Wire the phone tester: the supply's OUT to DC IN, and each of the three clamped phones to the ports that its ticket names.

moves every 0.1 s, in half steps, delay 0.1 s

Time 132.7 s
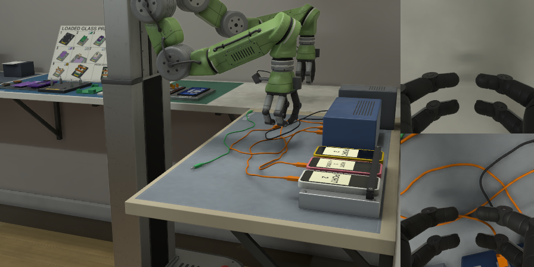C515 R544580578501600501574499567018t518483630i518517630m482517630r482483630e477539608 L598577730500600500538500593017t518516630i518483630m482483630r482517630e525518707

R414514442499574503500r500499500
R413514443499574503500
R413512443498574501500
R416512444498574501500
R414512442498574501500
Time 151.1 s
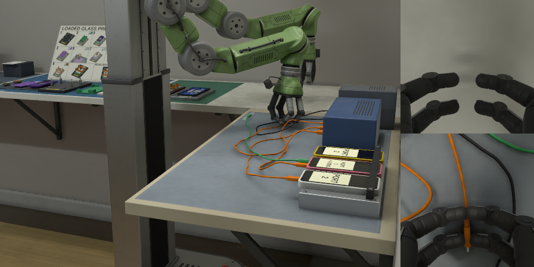C515 R561592633488599494452500588000t518494631i518505632m482510631r482490630e494537616 L598577730500600500538500593017t518516630i518483630m482483630r482517630e525519707

Rt500502498
Ri500496497
hold
hold
Rt500501499i500498498m500498499r500502499
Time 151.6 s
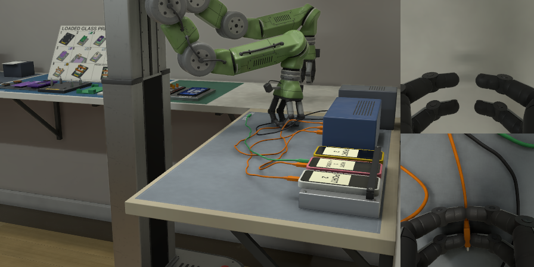C515 R561594633489599494452500588000t518493631i518505631m482510631r482490630e493537616 L598577730500600500538500593017t518516630i518483630m482483630r482517630e525519707

Rt500494499i500506499m500503499r500498499
Rt500486501i500514500m500508500r500493500
Rt500486500i500516500m500509500r500492500
R499498498r500493501
Rt500497499i500506500
Ri500501500
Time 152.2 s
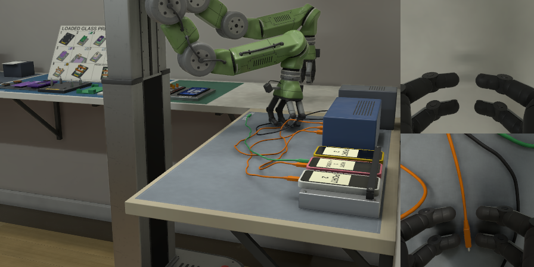C515 R561594633489599494452500587026t518479631i518520631m482518630r482482630e494537616 L598577730500600500538500593017t518516630i518483630m482483630r482517630e525519707

Rt500501500
R499500496
R503500491t500501500i500499500
R505498487t500501500
R506494484
R506492484t500501500i500499500
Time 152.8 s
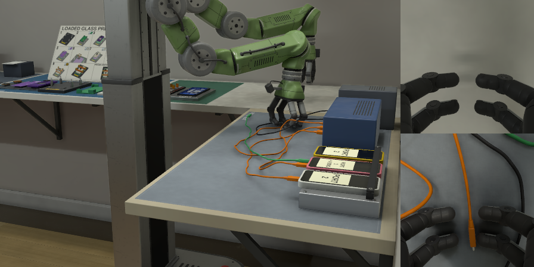C515 R562594631489599494451500587024t518480630i518520631m482519631r482481631e494537616 L598577730500600500538500593017t518516630i518483630m482483630r482517630e525519707

R504490485
R500484490501502497500
R494474499503504493500
R489468505505506489500
R482474510509508484500
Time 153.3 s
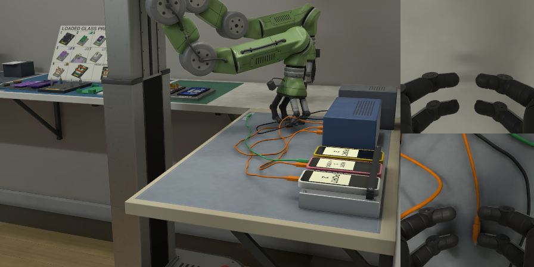C515 R563588629493600496454500589023t518480630i518519631m482519631r482481631e492537615 L598577730500600500538500593017t518516630i518483630m482483630r482517630e525519707

R484484509507506485500
R491492504
hold
R499500498502500499500
hold
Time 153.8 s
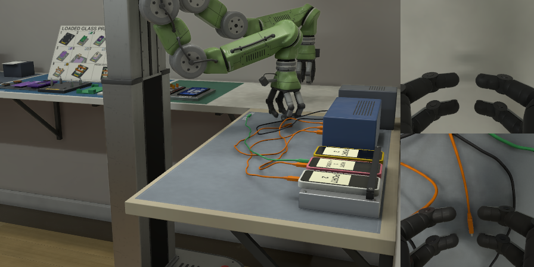C515 R561586631500600500456500590023t518480630i518519631m482519631r482481631e487538614 L598577730500600500538500593017t518516630i518483630m482483630r482517630e525519707

R497500499
hold
R498502497500494500500i500499500m500499500r500501500
R502510492498484501500t500503499i500495498m500495498r500505498
R504516488498484501500t500502500i500498500m500498500r500502500
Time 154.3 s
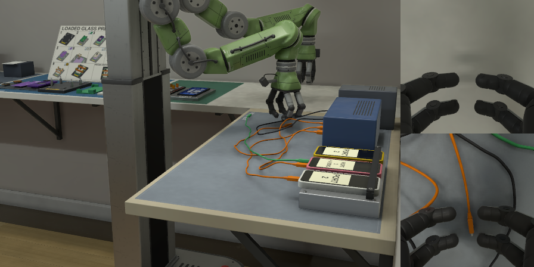C515 R561587630500600500454500589022t518481630i518519631m482519631r482482631e487538614 L598577730500600500538500593017t518516630i518483630m482483630r482517630e525519707

R505520487500490500500t500502499i500496498m500496498r500504498
R505520489t500505498i500492497m500492497r500508497
R501516494t500499500i500499500m500499500r500501500
R496510501t500502499i500496499m500496499r500504499
R492504506t500499502i500504502m500504502r500495502
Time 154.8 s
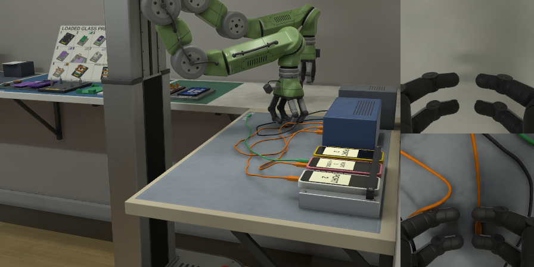C515 R563592628500600500448500585013t518484629i518513629m482513629r482488629e488538613 L598577730500600500538500593017t518516630i518483630m482483630r482517630e525519707

R490502510i500503502
R491502511t500499502m500504502r500496502
R491504511
R492508510m500503502
R491510508t500502500i500499500m500501502r500502500
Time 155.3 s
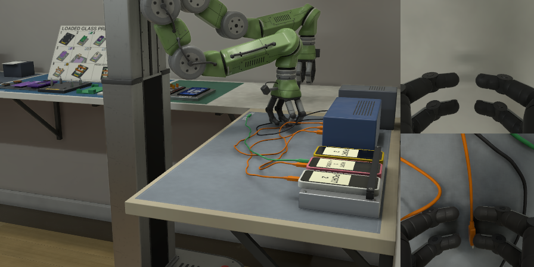C515 R561592631500600500448500585016t518484631i518516631m482514629r482484631e486539614 L598577730500600500538500593017t518516630i518483630m482483630r482517630e525519707

R491510508
R493508507
R495508503m500499500
R496506501
hold
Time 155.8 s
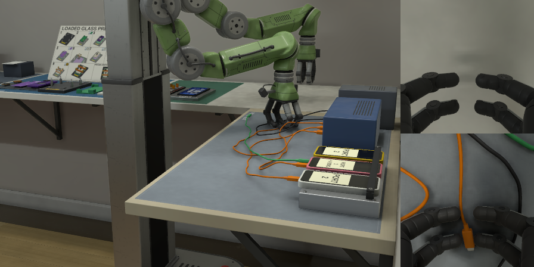C515 R560595633500600500448500585013t518486631i518515630m482515630r482486630e485539614 L598577730500600500538500593017t518516630i518483630m482483630r482517630e525519707

hold
R497502499
hold
Rt500504500i500495500m500495500r500505500
hold
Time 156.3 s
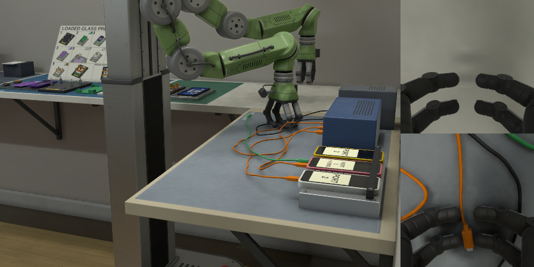C515 R560595633500600500448500585011t518486631i518514630m482514630r482486630e485539614 L598577730500600500538500593017t518516630i518483630m482483630r482517630e525519707

Rt500504500
Rt500504500i500495500m500501500r500499500
Rt500504500i500495500
Rt500504500i500495500
Rt500504500i500495500
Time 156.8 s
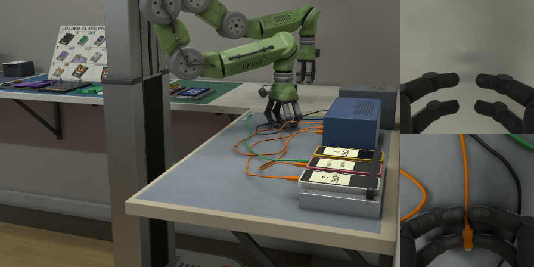C515 R560595633500600500448500585000t518492631i518507631m482514630r482487631e485539614 L598577730500600500538500593017t518516630i518483630m482483630r482517630e525519707

Rt500504500i500495500
Rt500499500i500499500
Rt500505496i500490494m500491496r500510496
Rt500511491i500482487m500482489r500518489
Rt500516488i500477482m500477484r500523484
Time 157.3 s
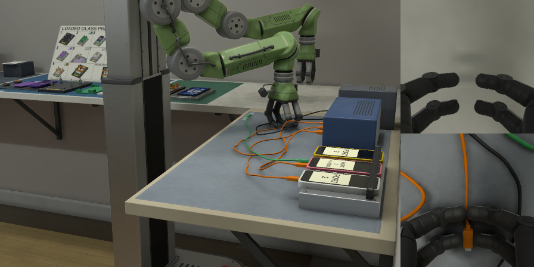C515 R560595633500600500448500585000t518492631i518506631m482512630r482489630e486539614 L598577730500600500538500593017t518516630i518483630m482483630r482517630e525519707

R496492498m500478485r500521485
R496474498t500515489
R499450498
R499430498
R495428482500506500500
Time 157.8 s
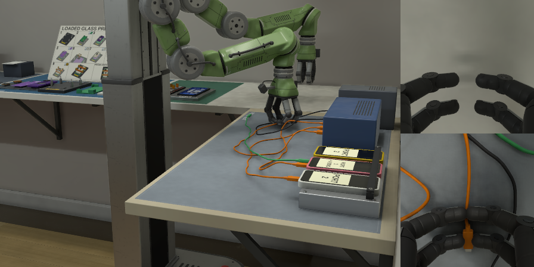C515 R560586633500600500448500585000t519493630i518506631m482512630r482489630e486538614 L598577730500600500538500593017t518516630i518483630m482483630r482517630e525519707

R487442453500516500500
R481464423501524502500
R478486404501528502500
R475500396498530501500
R473504393498532501500
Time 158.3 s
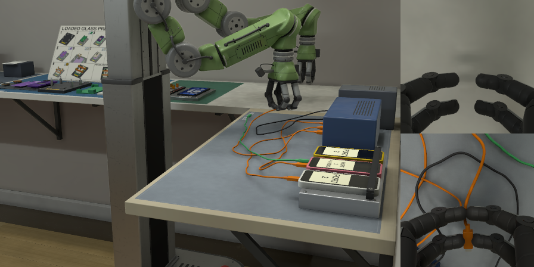C515 R556578614500600501466499594000t519493630i518506631m482512630r482489630e482537611 L598577730500600500538500593017t518516630i518483630m482483630r482517630e525519707

R474504392498532501500
R475506393498532501500
R475506393497532499500
R474506394497532499500
R474504394498532501500
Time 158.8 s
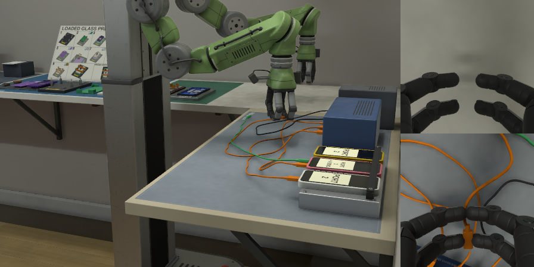C515 R550579587500600501494499600000t519493630i518506631m482512630r482489630e478537608 L598577730500600500538500593017t518516630i518483630m482483630r482517630e525519707

R474504392498532501500
R474504392498532501500
R475506393497532499500
R475504393497532499500
R477504392498532501500
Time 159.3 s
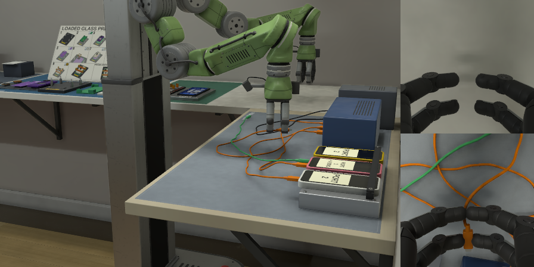C515 R544580562500600501519499598000t519493630i518506631m482512630r482489630e482537602 L598577730500600500538500593017t518516630i518483630m482483630r482517630e525519707

R493510401498528501500
R519522414497520499500
R536524436497512499500
R542520462
R533510485
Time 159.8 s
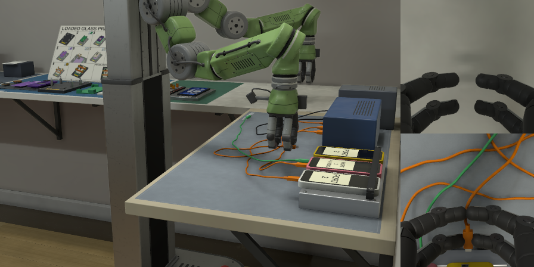C515 R547585540500600501537500593000t519493630i518506631m482512630r482489630e492535591 L598577730500600500538500593017t518516630i518483630m482483630r482517630e525519707

R517504496
R503498501
hold
hold
hold
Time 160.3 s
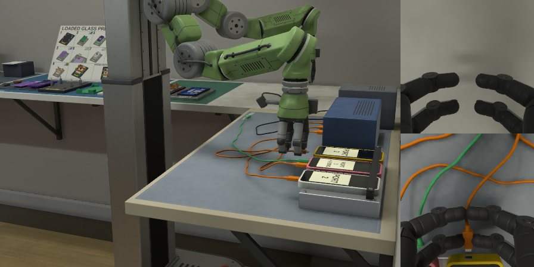C515 R550586539500600500537500593000t519493630i518506631m482512630r482489630e493534590 L598577730500600500538500593017t518516630i518483630m482483630r482517630e525519707

hold
R499500503
hold
hold
hold
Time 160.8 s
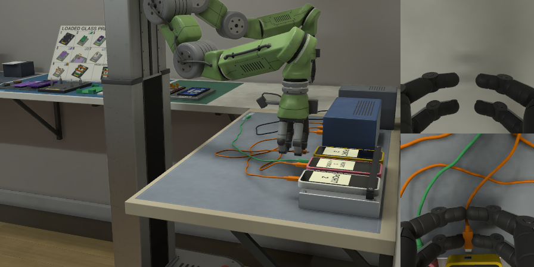C515 R550586539500600500537500593000t519493630i518506631m482512630r482489630e493534590 L598577730500600500538500593017t518516630i518483630m482483630r482517630e525519707

R503496498
R510494493
R512496492
R508502494
R508504497
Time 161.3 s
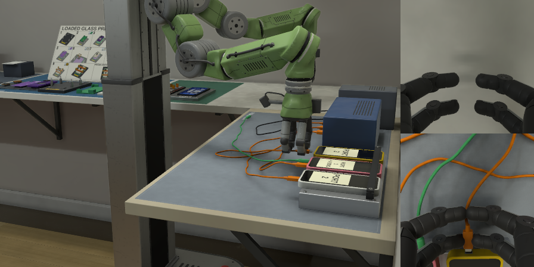C515 R553586538500600500537500593000t519493630i518506631m482512630r482489630e495534589 L598577730500600500538500593017t518516630i518483630m482483630r482517630e525519707

R508502497
R506500498
hold
hold
hold
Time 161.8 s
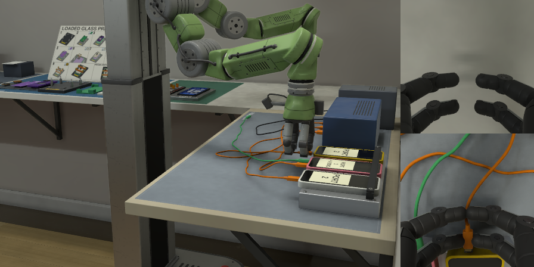C515 R554586538500600500537500593000t519493630i518506631m482512630r482489630e496533588 L598577730500600500538500593017t518516630i518483630m482483630r482517630e525519707

R508496497
R515494494
R522494493
R525494490
Rm500479487r500521486
hold
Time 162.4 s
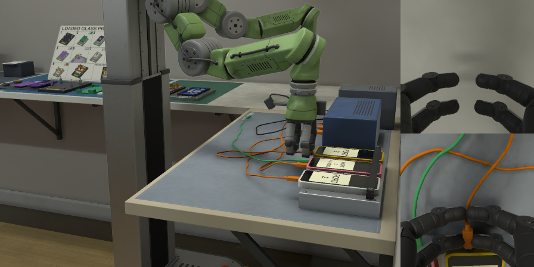C515 R555586537500600500538500593000t519493631i518506631m482511629r482489629e498532587 L597576730500600500538500593017t518516630i518483630m482483630r482517630e525519707

R514496493500500500500
R509496496
R503496498
R500496500
hold
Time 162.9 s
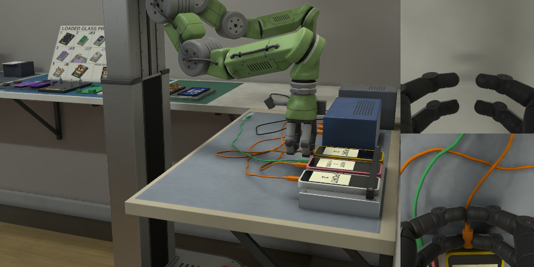C515 R555586537500600500538500593000t519493631i518506631m482511629r482489630e497533588 L598577730500600500538500593017t518516630i518483630m482483630r482517630e525519707

hold
hold
hold
hold
R509494496
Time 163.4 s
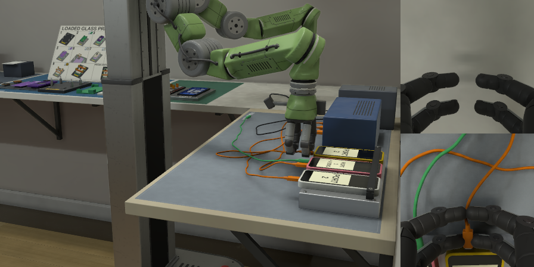C515 R554586538499600500538500593000t519493631i518506631m482511629r482489630e497533588 L598577730500600500538500593017t518516630i518483630m482483630r482517630e525519707

R517494493
R523492491
R528492488
Rm500479486
Rt500515489
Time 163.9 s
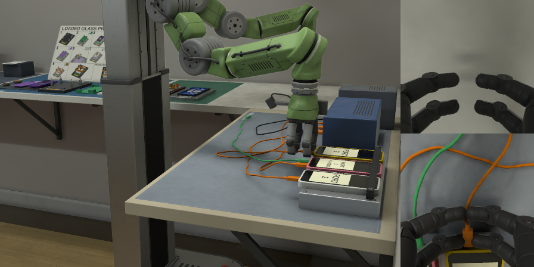C515 R555586537499600501538500592000t519493631i518506631m482512630r482489630e499532586 L597576730500600500538500593017t518516630i518483630m482483630r482517630e525519707

R513492494
R505492497
R498494501
R494494502
hold
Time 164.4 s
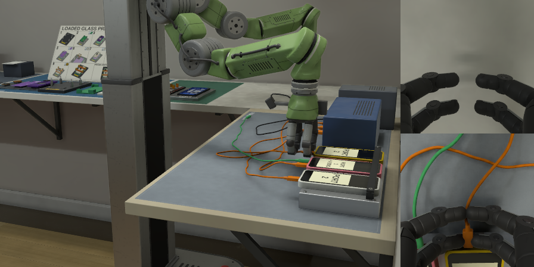C515 R555586537499600500538500593000t519493631i518506631m482512630r482489630e497533587 L598577730500600500538500593017t518516630i518483630m482483630r482517630e525519707

R497494502
hold
Rr500522485
Rr500521486
R498496501t500509492i500485488m500484490r500515490
R500496500t500498497i500499496m500496497r500503497
Rt500491499i500510499m500505500r500495500
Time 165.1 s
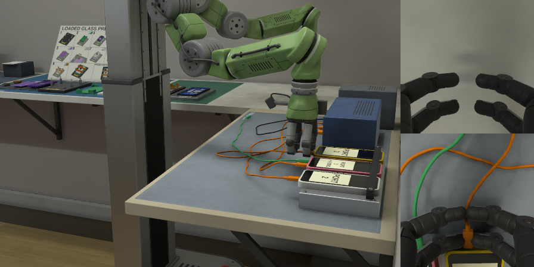C515 R555586537499600500538500593000t519492630i518506630m482512630r482489630e497533587 L598577730500600500538500593017t518516630i518483630m482483630r482517630e525519707

Rt500490501i500512501m500506501r500493501
Rt500491502i500513502m500506500r500493501
R498496501t500496501i500506501r500496501
R494480502t500499500m500501500r500499500
R483462507
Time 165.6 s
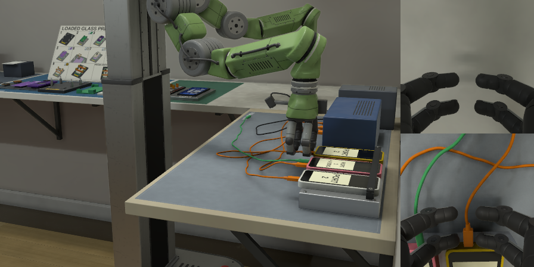C515 R555584537500600500538500593020t519482631i518518630m482518630r482482631e497532587 L598577730500600500538500593017t518516630i518483630m482483630r482517630e525519707

R454462522
R429474539500496500500
R429488566500488500500
R445496589501478502500
R467502605501468502500e446518559
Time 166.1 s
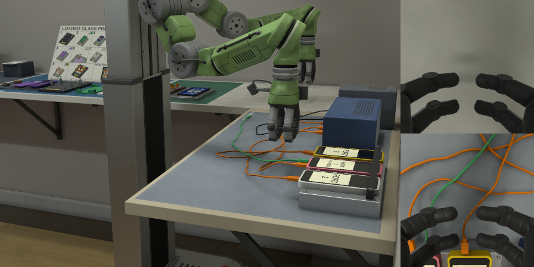C515 R541578550500600499530500595020t519482631i518518630m482518630r482482631e485536598 L598577730500600500538500593017t518516630i518483630m482483630r482517630e525519707

R484508611501462502500e450514554
R493510614501460502500e451510546
R493510614503460501500e451504538
R491510615503462501500e453504530
R491510615503462501500
